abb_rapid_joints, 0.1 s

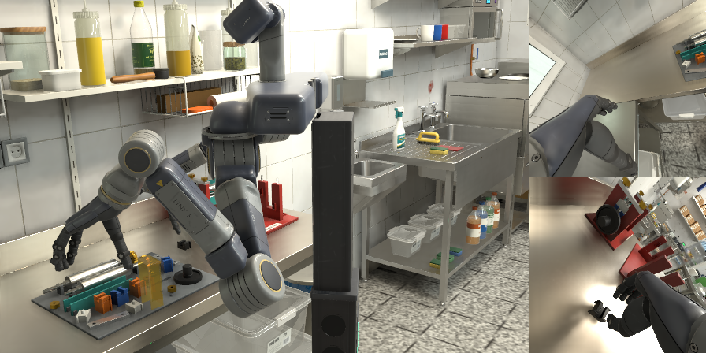R joints 48 73 -113 55 61 -90 126, 462 -476 75, -13 4 -99, -37 -93 1, 33, tips 15 25 124, 21 71 125, 4 74 125, -12 74 122, -27 76 109. L joints 107 57 -41 116 79 -108 -11, 282 459 363, 0 0 -100, -100 0 0, 96, tips 15 12 123, 21 -106 124, 4 -106 125, -13 -107 122, -28 -104 102. Torso joints 786. Base. Camera -209 1326 768, 19 -95 -26, -98 -19 -3
T_ROB_R: MoveAbsJ [48.5,73.0,-112.6,54.6,60.7,-89.9,126.0], vmax, fine, tool0;
T_ROB_R: g_MoveTo 32.9;
T_ROB_R: Set_thumb [15.5,24.5,123.7];
T_ROB_R: Set_index [21.1,70.6,125.1];
T_ROB_R: Set_middle [4.0,74.2,124.8];
T_ROB_R: Set_ring [-12.5,74.0,121.8];
T_ROB_R: Set_little [-27.3,76.0,109.2];
T_ROB_L: MoveAbsJ [106.8,56.9,-41.1,115.6,79.3,-107.7,-10.9], vmax, fine, tool0;
T_ROB_L: g_MoveTo 96.0;
T_ROB_L: Set_thumb [15.1,12.0,123.1];
T_ROB_L: Set_index [21.1,-105.7,124.2];
T_ROB_L: Set_middle [4.0,-106.2,125.3];
T_ROB_L: Set_ring [-12.5,-106.9,121.5];
T_ROB_L: Set_little [-28.1,-104.4,102.2];
Set_torso [786.0];
Set_base [0.0,0.0,0.0];

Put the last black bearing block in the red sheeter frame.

T_ROB_R: MoveAbsJ [44.8,70.7,-110.4,45.9,63.0,-91.8,125.5], vmax, fine, tool0;
T_ROB_R: g_MoveTo 36.4;
T_ROB_R: Set_thumb [14.6,20.2,124.5];
T_ROB_R: Set_index [21.1,73.3,125.5];
T_ROB_R: Set_middle [4.0,72.8,125.1];
T_ROB_R: Set_ring [-12.5,74.3,121.8];
T_ROB_R: Set_little [-27.3,75.8,109.2];
T_ROB_L: MoveAbsJ [106.9,56.9,-41.0,115.6,79.4,-107.8,-10.9], vmax, fine, tool0;
